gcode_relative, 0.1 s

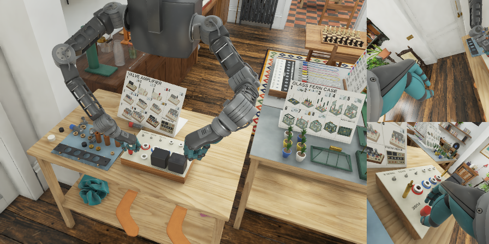R 368 -48 911, -3 -1 -100, -36 93 0, 38, tips 15 21 124, 23 74 125, 6 73 126, -10 40 66. L 652 371 1289, 2 -5 -100, -49 87 -5, 4, tips 15 -33 124, 16 -61 125, 7 -43 74, -10 -40 66. Base. Camera 1247 519 1936, -74 -24 -63, -33 94 3

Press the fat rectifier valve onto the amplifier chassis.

T1 G91 G1 X-1.2 Y-1.0 Z9.6 A0.0 B0.0 C0.0 S54.0
T2 G91 G1 X0.0 Y0.0 Z0.0 A0.0 B0.0 C0.0 S5.0
